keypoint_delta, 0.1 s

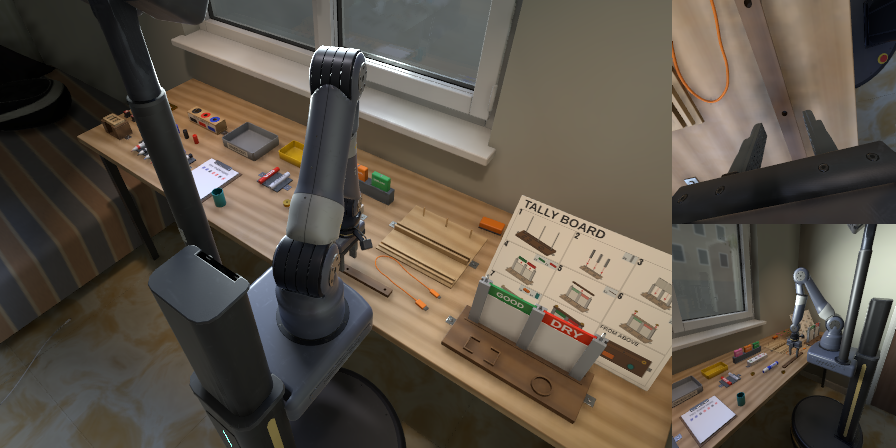R -4 964 820, 0 100 0, -60 0 -80, 48. Base. Camera 1792, -3 71 71, 100 4 0

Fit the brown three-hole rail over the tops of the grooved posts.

R500501499499501501500501500 B500500500
